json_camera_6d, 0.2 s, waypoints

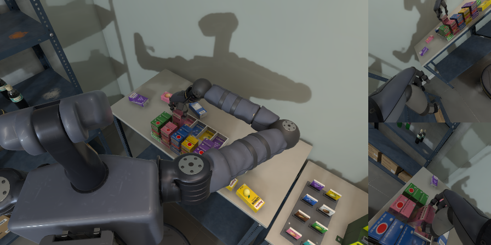R -25 -40 992, 0 64 77, -77 -49 41, 27, tips 15 18 124, 15 75 125, 7 44 65, -10 41 57, -22 41 52. L -566 46 876, 1 64 77, -69 56 -46, 37, tips 15 -11 124, 15 -83 125, 6 -43 74, -10 -40 66, -22 -39 59. Camera 877, -1 -64 -77
{"right": {"position": [-0.025, -0.040, 0.992], "rotation": [-0.639, 0.592, -0.491, -0.769, -0.490, 0.410], "gripper": 0.027, "thumb": [0.015, 0.018, 0.124], "index": [0.015, 0.075, 0.125], "middle": [0.007, 0.044, 0.065], "ring": [-0.010, 0.041, 0.057], "little": [-0.022, 0.041, 0.052]}, "left": {"position": [-0.566, 0.046, 0.876], "rotation": [0.726, 0.523, -0.446, -0.688, 0.561, -0.461], "gripper": 0.037, "thumb": [0.015, -0.011, 0.124], "index": [0.015, -0.083, 0.125], "middle": [0.006, -0.043, 0.074], "ring": [-0.010, -0.040, 0.066], "little": [-0.022, -0.039, 0.059]}}

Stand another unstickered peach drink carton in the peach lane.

{"right": {"position": [-0.025, -0.034, 0.998], "rotation": [-0.640, 0.591, -0.492, -0.769, -0.489, 0.412], "gripper": 0.013, "thumb": [0.016, 0.023, 0.123], "index": [0.016, 0.069, 0.124], "middle": [0.007, 0.044, 0.065], "ring": [-0.010, 0.040, 0.059], "little": [-0.021, 0.041, 0.052]}, "left": {"position": [-0.565, 0.046, 0.876], "rotation": [0.726, 0.523, -0.446, -0.687, 0.561, -0.461], "gripper": 0.037, "thumb": [0.014, -0.011, 0.124], "index": [0.015, -0.083, 0.125], "middle": [0.006, -0.044, 0.073], "ring": [-0.010, -0.041, 0.065], "little": [-0.021, -0.039, 0.058]}}
